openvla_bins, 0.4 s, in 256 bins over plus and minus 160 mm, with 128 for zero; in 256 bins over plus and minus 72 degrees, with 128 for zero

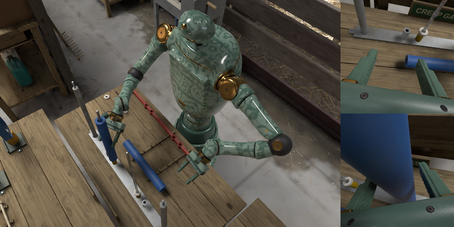R -325 146 1361, -37 93 5, -89 -37 27, 69. L 66 303 1286, -67 70 25, -53 -69 49, 64. Base. Camera 1443, 1 -59 -81

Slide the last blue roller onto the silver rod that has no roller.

130 127 130 128 128 128 163 103 123 147 153 120 110 148 128 128 128
